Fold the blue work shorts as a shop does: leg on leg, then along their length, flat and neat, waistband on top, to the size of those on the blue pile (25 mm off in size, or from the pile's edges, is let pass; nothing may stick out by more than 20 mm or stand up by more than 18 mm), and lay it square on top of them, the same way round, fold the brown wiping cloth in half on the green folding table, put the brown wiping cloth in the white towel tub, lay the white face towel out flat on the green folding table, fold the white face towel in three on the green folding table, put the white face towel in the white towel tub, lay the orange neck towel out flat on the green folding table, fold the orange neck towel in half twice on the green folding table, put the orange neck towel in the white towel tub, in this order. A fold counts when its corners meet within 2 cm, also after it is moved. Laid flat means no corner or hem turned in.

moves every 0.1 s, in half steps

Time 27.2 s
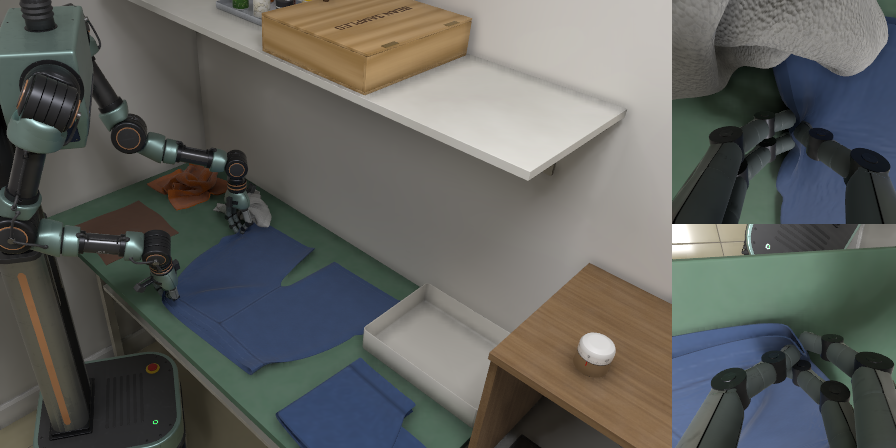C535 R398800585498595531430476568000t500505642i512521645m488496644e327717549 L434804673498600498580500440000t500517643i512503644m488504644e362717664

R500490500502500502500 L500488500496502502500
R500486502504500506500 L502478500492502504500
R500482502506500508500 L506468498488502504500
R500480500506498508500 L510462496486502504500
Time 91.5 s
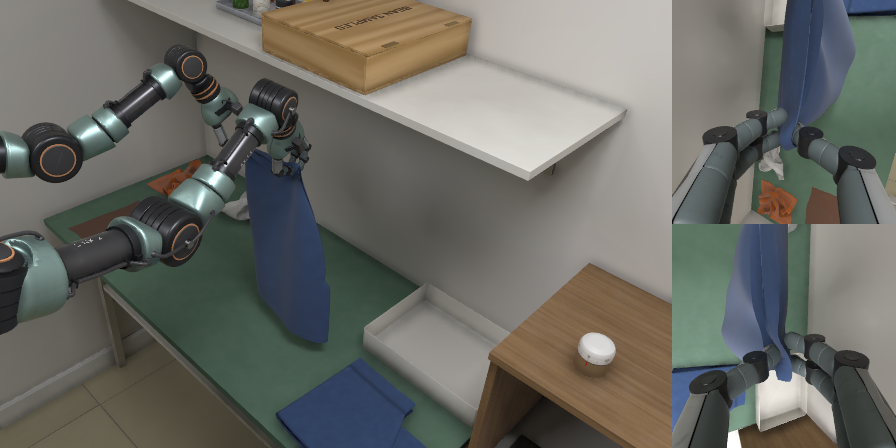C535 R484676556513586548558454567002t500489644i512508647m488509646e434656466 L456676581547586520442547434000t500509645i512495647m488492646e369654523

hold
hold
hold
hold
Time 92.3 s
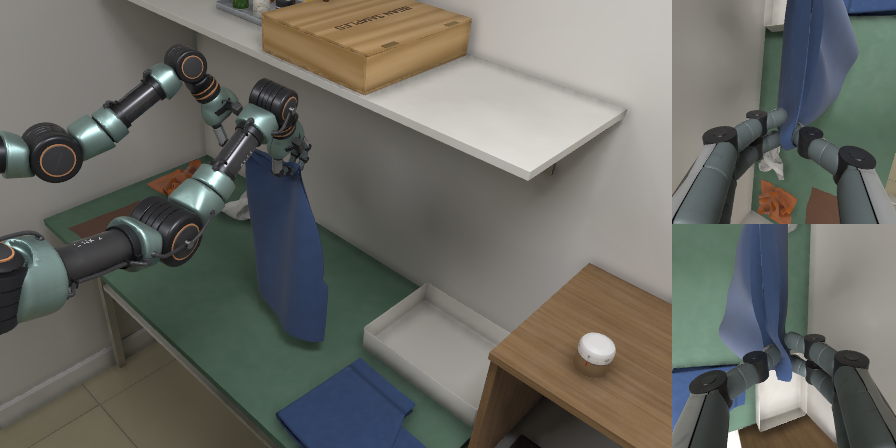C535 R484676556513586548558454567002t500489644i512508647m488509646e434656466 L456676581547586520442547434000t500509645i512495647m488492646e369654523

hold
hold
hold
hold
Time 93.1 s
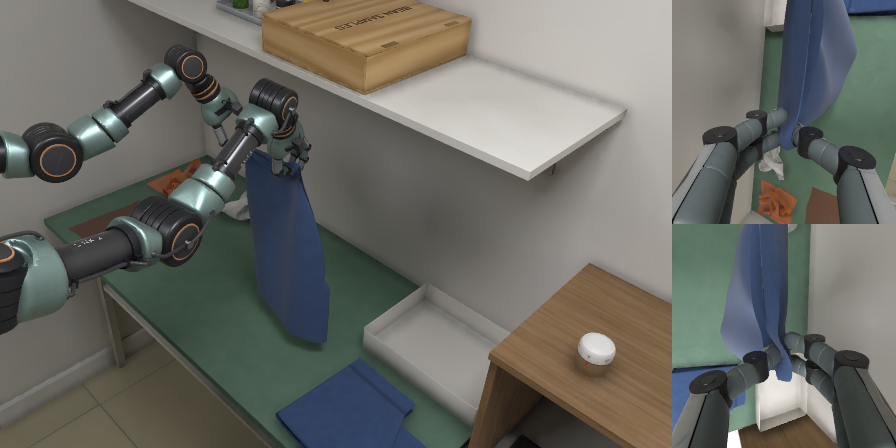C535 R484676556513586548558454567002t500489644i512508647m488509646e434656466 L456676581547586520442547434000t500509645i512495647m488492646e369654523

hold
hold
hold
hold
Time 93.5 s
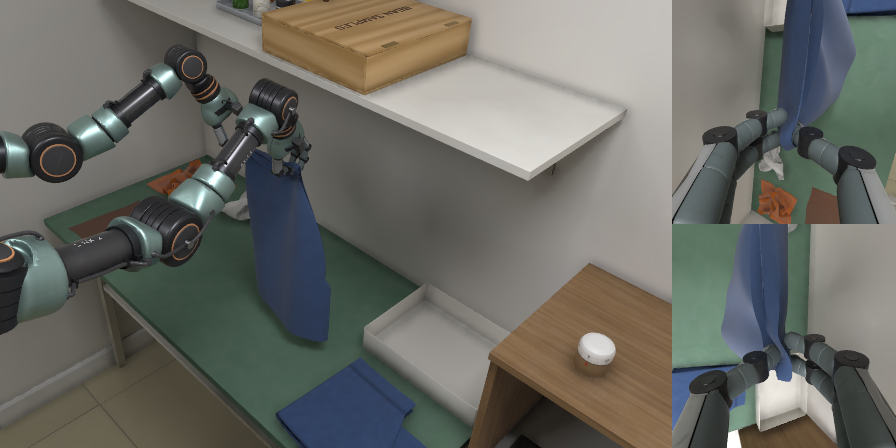C535 R484676556513586548558454567002t500489644i512508647m488509646e434656466 L456676581547586520442547434000t500509645i512495647m488492646e369654523

hold
hold
hold
hold
hold
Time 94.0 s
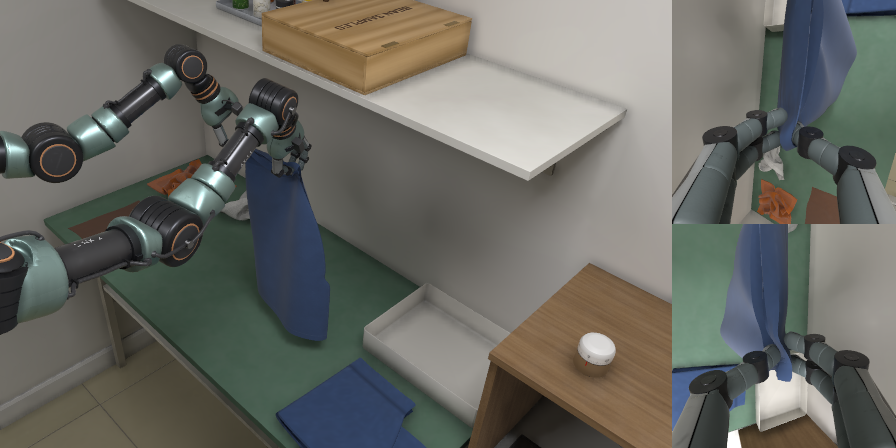C535 R484676556513586548558454567002t500489644i512508647m488509646e434656466 L456676581547586520442547434000t500509645i512495647m488492646e369654523

hold
hold
hold
hold
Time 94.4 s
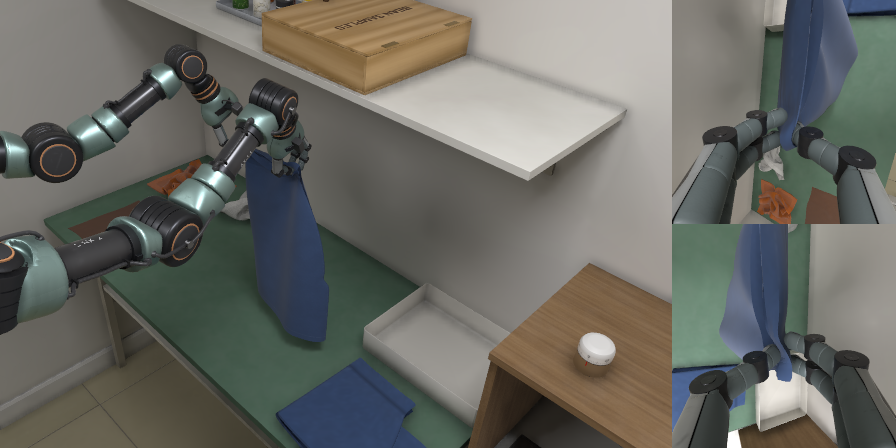C535 R484676556513586548558454567002t500489644i512508647m488509646e434656466 L456676581547586520442547434000t500509645i512495647m488492646e369654523

hold
hold
hold
hold
hold
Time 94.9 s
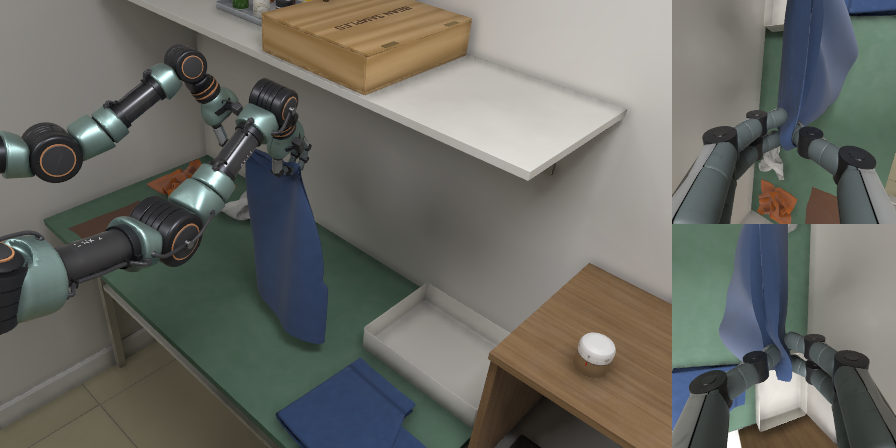C535 R484676556513586548558454567002t500489644i512508647m488509646e434656466 L456676581547586520442547434000t500509645i512495647m488492646e369654523

B500497499
B501487495
B502474489
B502461484
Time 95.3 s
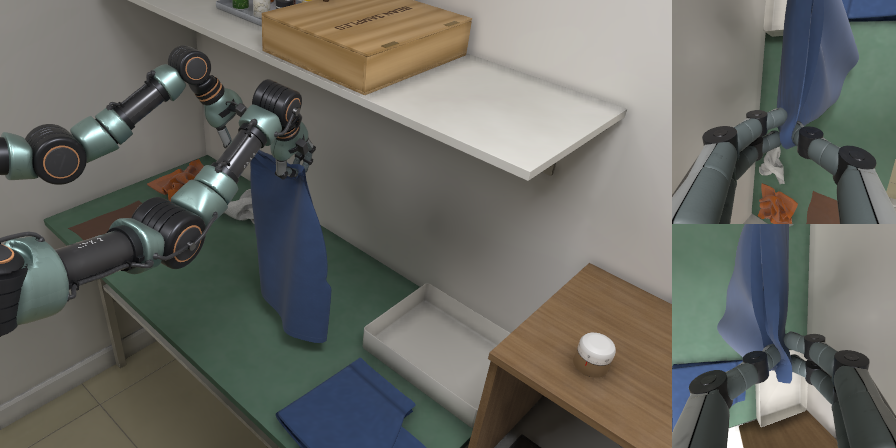C535 R488676552515587548559454566002t500489644i512508647m488509646e439656461 L460676577548586519441547434000t500509645i512495647m488492646e375654519

B503450480
B503443477
B503438474
B503440475
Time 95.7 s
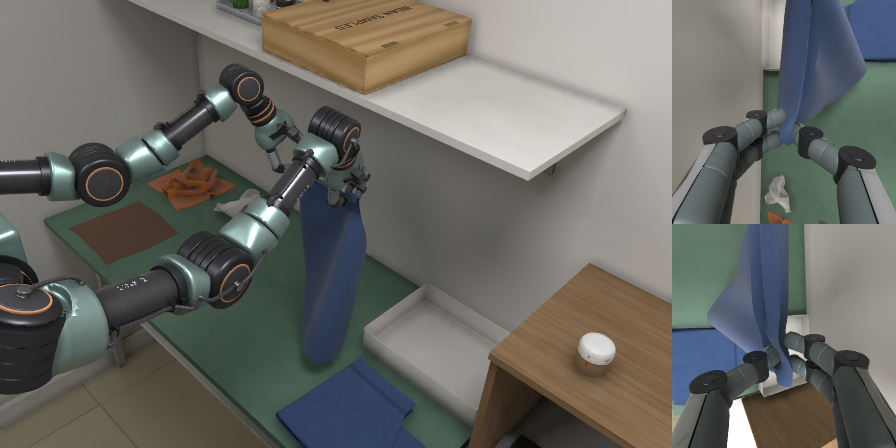C535 R518676524517586547564454561002t500489644i512508647m488509646e461657439 L492676551548586516436547439000t500509645i512495647m488492646e400653501

B503443477
B502450479
B502459483
B502472488
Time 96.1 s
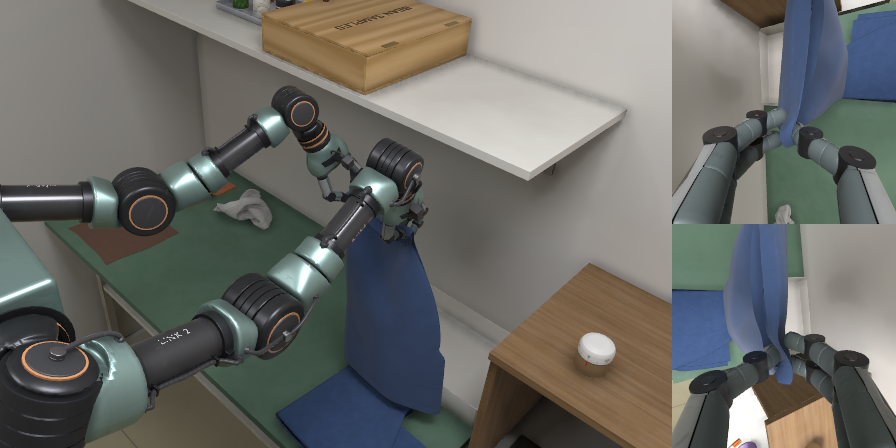C535 R541676497520586546568454557002t500490644i512508647m488509646e478657417 L517676526549586513432547443000t500509645i512495647m488492646e422654483

B501485493
hold
L484498514
hold
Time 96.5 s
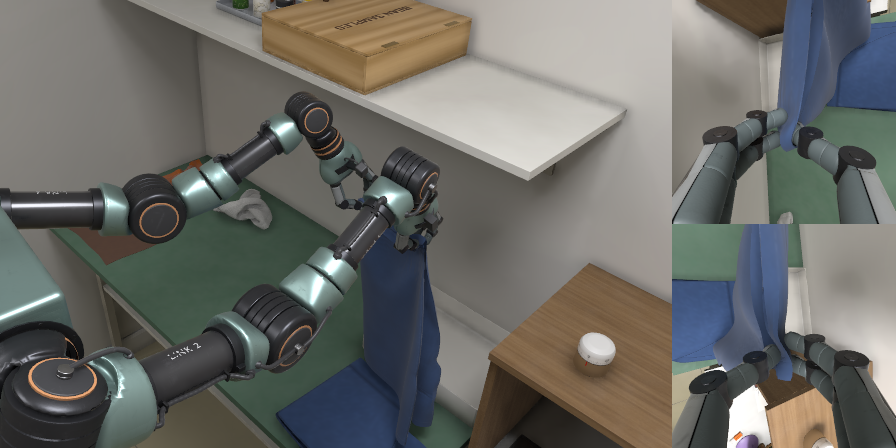C535 R545676493521586546568454556002t500490644i512508647m488509646e481656413 L521676523549586512432547444000t500509645i512495647m488492646e425654480

hold
hold
hold
hold
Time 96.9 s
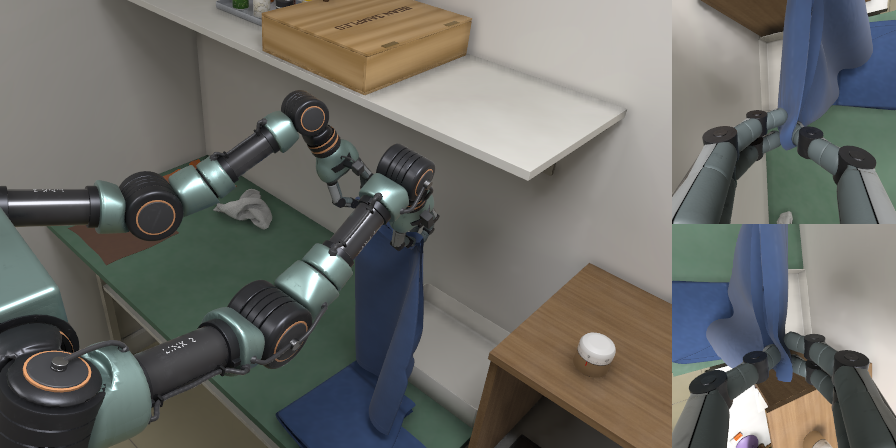C535 R544676494521587546568454557002t500490644i512508647m488509646e481656413 L520676523549586512432547444000t500509645i512495647m488492646e425654480

hold
hold
hold
R494498498500500500500 L494498500
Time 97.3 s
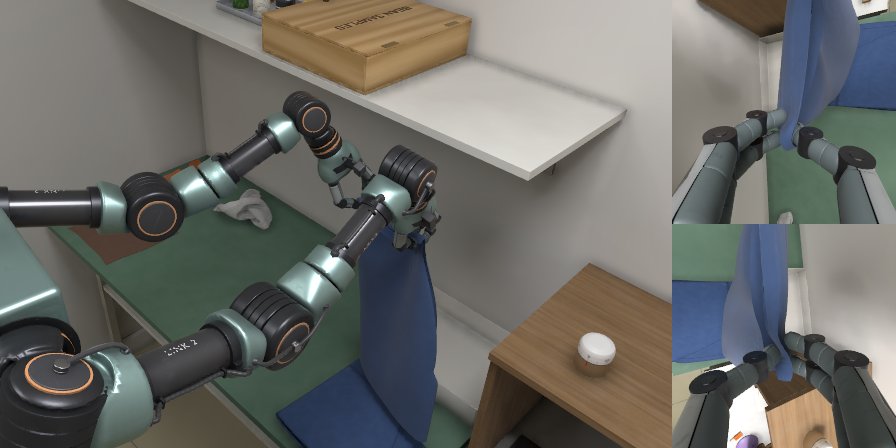C535 R545676494521586546568454556002t500490644i512508647m488509646e481656413 L521676523549586512432547444000t500509645i512495647m488492646e426654479

L496498496
hold
hold
hold
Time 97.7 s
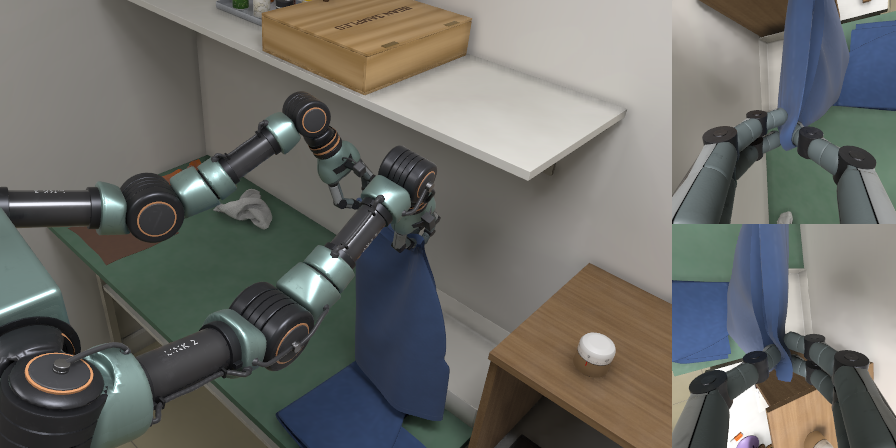C535 R544676494520587546568454557002t500490644i512508647m488509646e481657413 L521676523549586512432547444000t500509645i512495647m488492646e426654479

R496494498
hold
hold
hold
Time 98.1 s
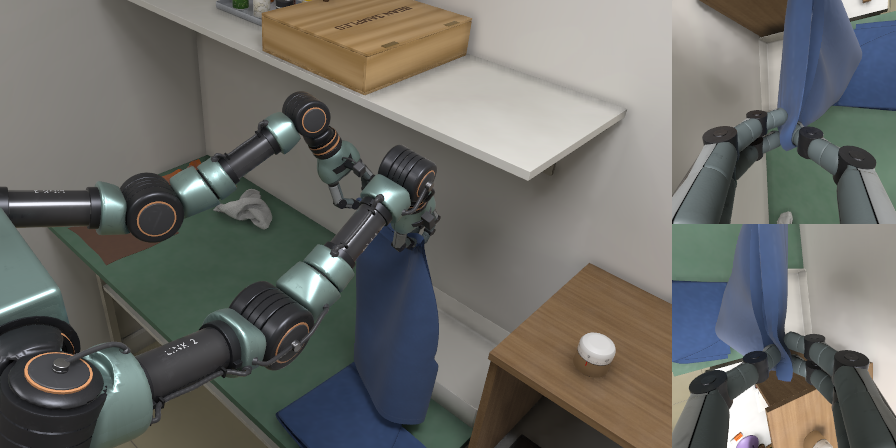C535 R544676494521587546568454556002t500490644i512508647m488509646e481656413 L521676523549586512432547444000t500509645i512495647m488492646e426654479

hold
hold
hold
hold
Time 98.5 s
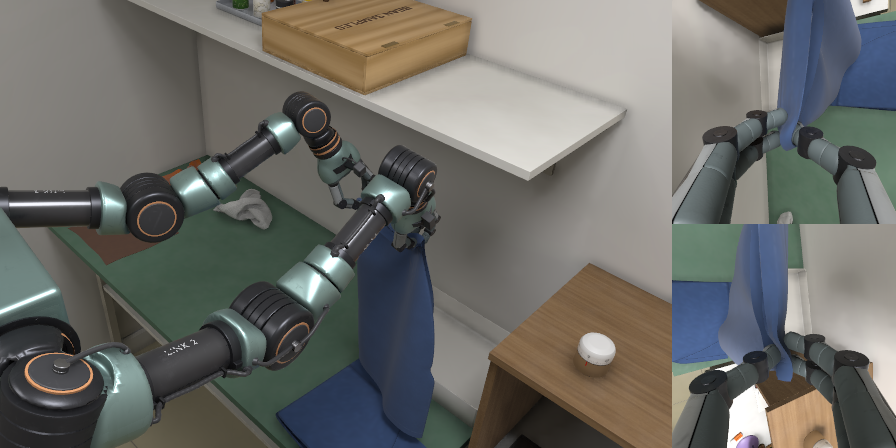C535 R545676494521587546568454556002t500490644i512508647m488509646e481656413 L521676523549586512432547444000t500509645i512495647m488492646e426654479

hold
hold
hold
hold
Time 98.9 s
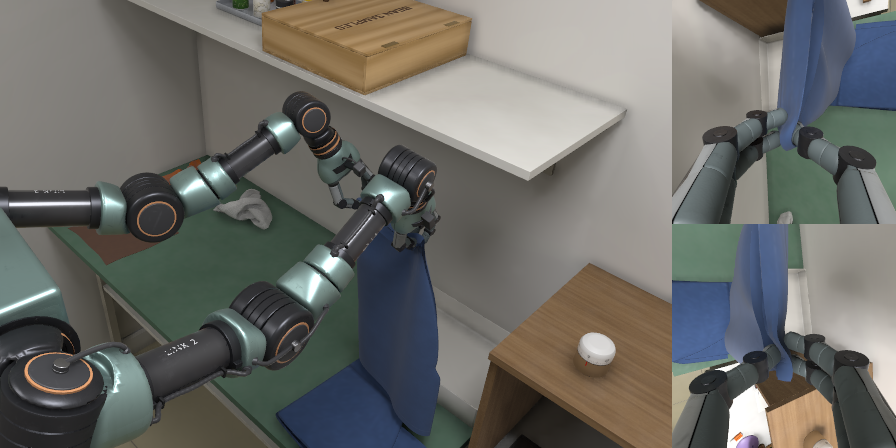C535 R544676494521586546568454556002t500490644i512508647m488509646e481656413 L521676523549586512432547444000t500509645i512495647m488492646e426654479

hold
hold
hold
hold
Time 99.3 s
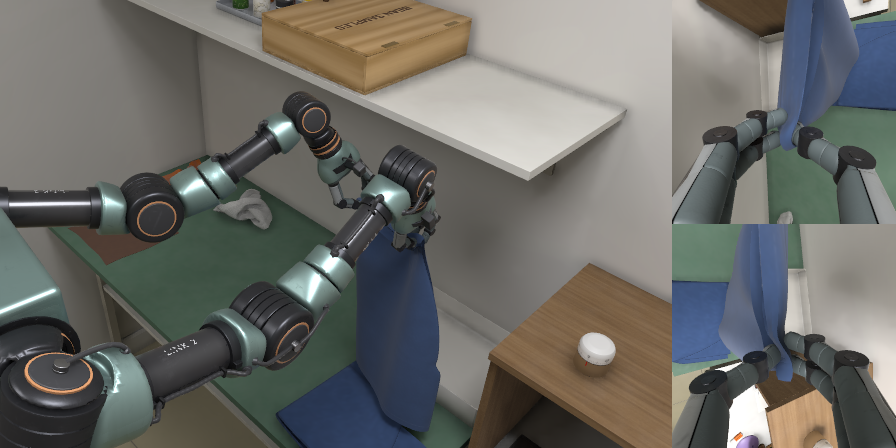C535 R544676494521586546568454556002t500490644i512508647m488509646e481656413 L521676523549586512432547444000t500509645i512495647m488492646e426654479

hold
hold
hold
hold
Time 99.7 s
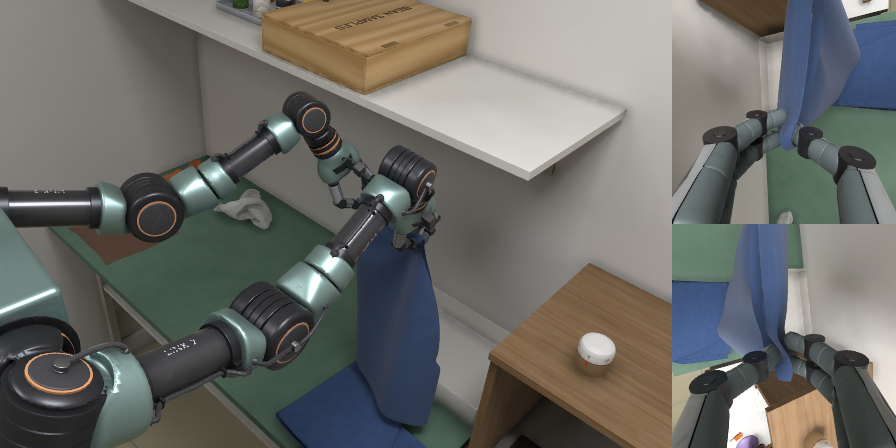C535 R544676494521586546568454556002t500490644i512508647m488509646e481656413 L521676523549586512432547444000t500509645i512495647m488492646e426654479

hold
hold
hold
hold
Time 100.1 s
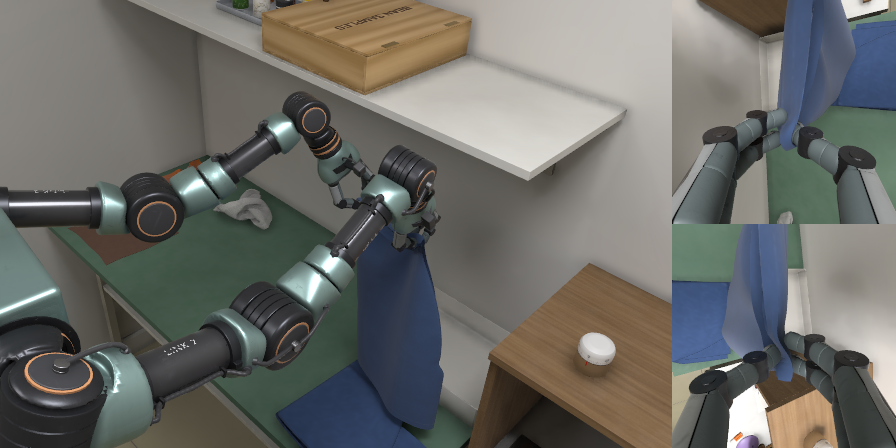C535 R544676494521586546568454556002t500490644i512508647m488509646e481656413 L521676523549586512432547444000t500509645i512495647m488492646e426654479

hold
hold
hold
hold
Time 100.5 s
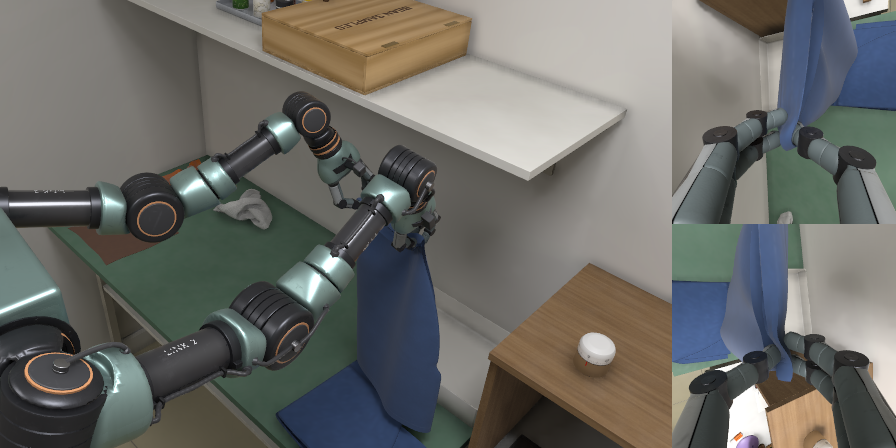C535 R544676494521586546568454556002t500490644i512508647m488509646e481656413 L521676523549586512432547444000t500509645i512495647m488492646e426654479

hold
hold
hold
hold
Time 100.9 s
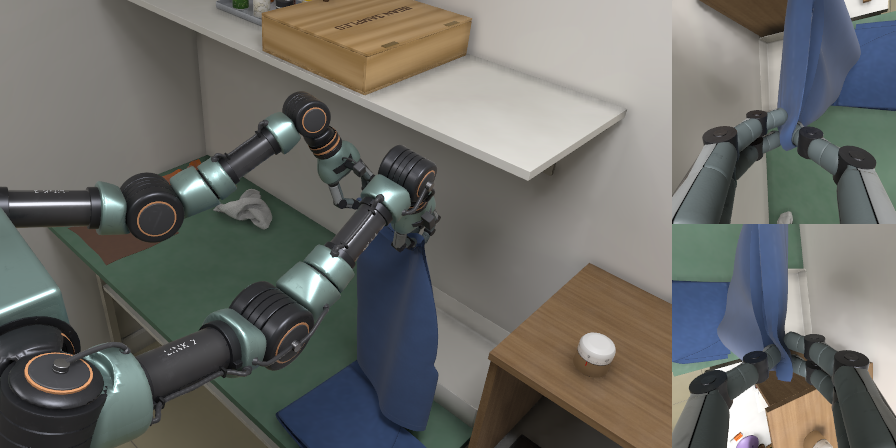C535 R544676494521587546568454556002t500490644i512508647m488509646e481656413 L521676523549586512432547444000t500509645i512495647m488492646e426654479

hold
hold
hold
hold
